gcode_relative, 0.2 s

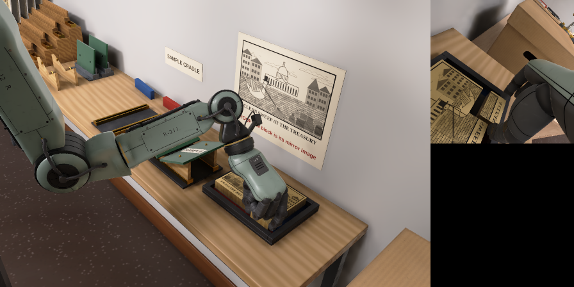R 298 -460 40, 0 0 -100, -49 -87 0, 30, tips 19 22 149, 20 90 150, 8 53 76, -14 51 67. Base. Camera -346 -540 646, 80 25 -55, 32 -95 5

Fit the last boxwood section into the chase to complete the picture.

G91 G1 X0.1 Y-0.1 Z-1.0 A0.0 B0.0 C0.0 S16.2
M100 (thumb) -0.5 -8.1 1.1
M100 (index) -1.0 8.7 1.1
M100 (middle) 0.0 0.1 -0.8
